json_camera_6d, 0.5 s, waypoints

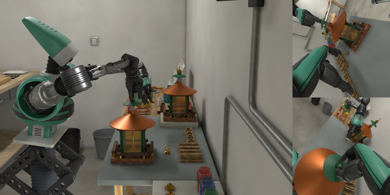R -68 4 1732, 2 97 23, 12 -23 96, 10, tips 15 29 124, 15 64 125, 7 44 67, -10 42 60, -21 40 54. L 12 19 2047, 42 91 -1, 26 -10 96, 96, tips 15 12 123, 24 -106 124, 6 -106 125, -10 -40 66, -21 -40 59. Base. Camera 700, -1 -97 -23
{"right": {"position": [-0.068, 0.004, 1.732], "rotation": [-0.992, -0.006, 0.127, 0.124, -0.233, 0.964], "gripper": 0.010, "thumb": [0.015, 0.029, 0.124], "index": [0.015, 0.064, 0.125], "middle": [0.007, 0.044, 0.067], "ring": [-0.010, 0.042, 0.060], "little": [-0.021, 0.040, 0.054]}, "left": {"position": [0.012, 0.019, 2.047], "rotation": [-0.871, 0.405, 0.277, 0.257, -0.104, 0.961], "gripper": 0.096, "thumb": [0.015, 0.012, 0.123], "index": [0.024, -0.106, 0.124], "middle": [0.006, -0.106, 0.125], "ring": [-0.010, -0.040, 0.066], "little": [-0.021, -0.040, 0.059]}, "base": [0.000, 0.000, 0.000]}

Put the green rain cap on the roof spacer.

{"right": {"position": [-0.068, 0.004, 1.732], "rotation": [-0.992, -0.006, 0.127, 0.124, -0.233, 0.964], "gripper": 0.013, "thumb": [0.015, 0.028, 0.124], "index": [0.015, 0.066, 0.125], "middle": [0.006, 0.044, 0.067], "ring": [-0.010, 0.042, 0.060], "little": [-0.021, 0.041, 0.053]}, "left": {"position": [0.046, 0.070, 1.980], "rotation": [-0.921, 0.285, 0.265, 0.234, -0.140, 0.962], "gripper": 0.063, "thumb": [0.015, -0.011, 0.124], "index": [0.024, -0.085, 0.125], "middle": [0.006, -0.088, 0.125], "ring": [-0.010, -0.041, 0.066], "little": [-0.021, -0.040, 0.059]}, "base": [0.000, 0.000, 0.000]}
